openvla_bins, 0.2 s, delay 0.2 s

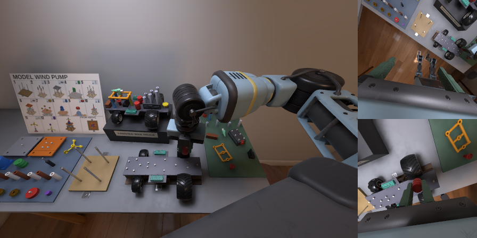R 23 107 460, 0 71 70, 98 12 -13, 22. L -298 -7 106, 0 71 71, 94 -24 24, 110. Base. Head -20 45. Camera 534, 0 -71 -71

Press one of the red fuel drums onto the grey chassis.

110 133 129 128 128 128 0 128 128 128 128 128 128 255 128 128 128 128 128
